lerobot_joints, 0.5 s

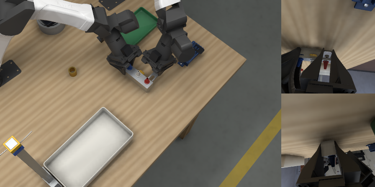R joints 61 31 94 30 121 48, 335 76 863, 63 6 -78, -10 99 0, 32. L joints 17 21 100 47 63 -69, 421 149 881, 4 -49 -87, 100 4 3, 21. Camera 775 -315 1956, -28 30 -91, 68 74 4
{"right_j1.pos": 61.3, "right_j2.pos": 30.7, "right_j3.pos": 94.3, "right_j4.pos": 30.4, "right_j5.pos": 121.4, "right_j6.pos": 48.5, "right_grip.pos": 42, "left_j1.pos": 16.8, "left_j2.pos": 21.3, "left_j3.pos": 100.2, "left_j4.pos": 46.9, "left_j5.pos": 63.0, "left_j6.pos": -68.8, "left_grip.pos": 28}

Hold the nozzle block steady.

{"right_j1.pos": 61.3, "right_j2.pos": 30.7, "right_j3.pos": 94.3, "right_j4.pos": 30.4, "right_j5.pos": 121.4, "right_j6.pos": 48.4, "right_grip.pos": 29, "left_j1.pos": 16.9, "left_j2.pos": 21.3, "left_j3.pos": 100.1, "left_j4.pos": 46.9, "left_j5.pos": 62.4, "left_j6.pos": -68.9, "left_grip.pos": 14}
